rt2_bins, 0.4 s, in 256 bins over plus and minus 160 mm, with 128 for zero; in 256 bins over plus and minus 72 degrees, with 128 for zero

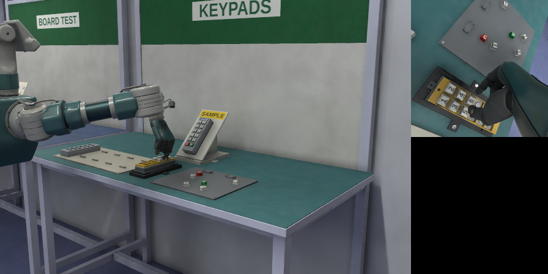R 540 -219 893, -2 34 -94, -1 -94 -34, 14, tips 16 25 125, 15 63 126, 6 45 62, -10 42 56, -22 41 51. Base. Camera -648 -1428 1300, 76 62 -20, 64 -77 0

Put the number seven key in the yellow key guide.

0 115 78 137 122 127 178 223 127 130 128 128 130 128 128 127 134 128 126 133 129 126 132 128 128 128
